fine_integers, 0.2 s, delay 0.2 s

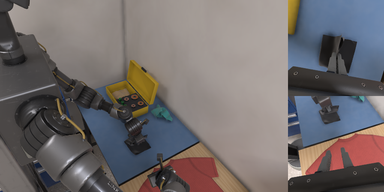R 434 -277 155, 23 57 -79, 97 -16 17, 29. L 491 1 62, 28 23 -93, 1 -97 -23, 2. Base. Camera 88 -672 1072, 41 64 -65, 85 -52 3
43395,-27721,15540,-20278,-18254,-8427,2905,49071,56,6218,-28784,298,-4058,218,0,0,0

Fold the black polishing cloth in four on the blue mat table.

43423,-27734,15520,-20278,-18251,-8428,2905,48861,-1649,4139,-28372,486,-3972,0,-1,1,1
